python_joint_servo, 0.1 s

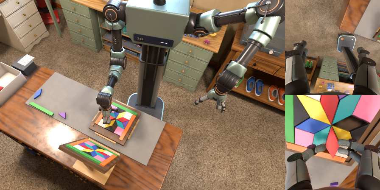R joints 9 -6 92 -6 -102 -7, 468 -202 955, -1 0 -100, 99 12 -1, 28, tips 0 -25 130, 12 21 130, -12 20 131. L joints -23 136 122 -61 47 -60, 412 363 1226, 0 0 -100, 0 -100 0, 126, tips 0 75 145, 12 -74 147, -12 -74 147. Torso joints 916. Base. Camera 966 54 2084, -54 -5 -84, -18 98 6
right.servo_j([0.165, -0.102, 1.609, -0.100, -1.777, -0.127])
right.gripper.move(0.028)
right.move_thumb(0.000, -0.025, 0.130)
right.move_index(0.012, 0.021, 0.130)
right.move_middle(-0.012, 0.020, 0.131)
left.servo_j([-0.402, 2.375, 2.129, -1.063, 0.819, -1.044])
left.gripper.move(0.126)
left.move_thumb(0.000, 0.075, 0.145)
left.move_index(0.012, -0.074, 0.147)
left.move_middle(-0.012, -0.074, 0.147)
torso.move(0.916)
base.move(0.000, 0.000, 0.000)

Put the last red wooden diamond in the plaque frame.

right.servo_j([0.165, -0.097, 1.606, -0.094, -1.775, -0.126])
right.gripper.move(0.013)
right.move_thumb(0.000, -0.022, 0.128)
right.move_index(0.012, 0.018, 0.129)
right.move_middle(-0.012, 0.018, 0.130)
